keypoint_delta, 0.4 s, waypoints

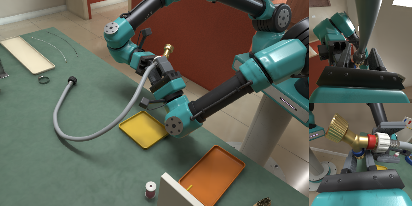R 55 446 700, 79 7 -61, -56 -33 -76, 25. L 31 400 661, -49 -58 65, 53 -79 -31, 47. Camera 617, 4 64 77, 100 -6 0

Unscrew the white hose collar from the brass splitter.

R500500500486491482514508519 L496497504502499501501499501
